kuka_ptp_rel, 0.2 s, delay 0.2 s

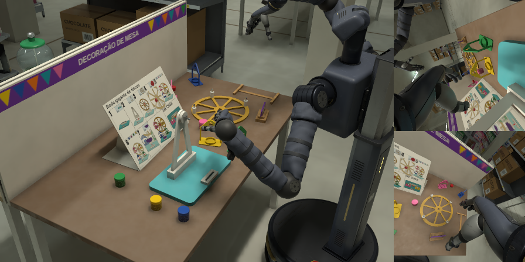R joints 133 5 -82 83 -82 98 -99, 435 82 432, -5 4 -100, 100 -1 -5, 96, tips 15 -12 123, 21 106 124, 4 106 125, -13 107 122, -28 104 102. L joints -22 38 72 117 114 -95 -120, 331 473 196, 91 -3 -41, 6 100 5, 60, tips 15 -9 124, 23 -84 126, 6 -84 126, -10 -40 66, -21 -39 60. Torso joints 575. Base. Camera -597 1481 1049, 59 -59 -54, -70 -71 0

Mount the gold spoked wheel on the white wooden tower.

R: PTP_REL {A1 0.04, A2 -0.03, A3 0.02, A4 -0.12, A5 0.02, A6 0.04, A7 -0.08}
L: PTP_REL {A1 1.29, A2 6.09, A3 -7.58, A4 0.52, A5 2.45, A6 5.69, A7 8.70}
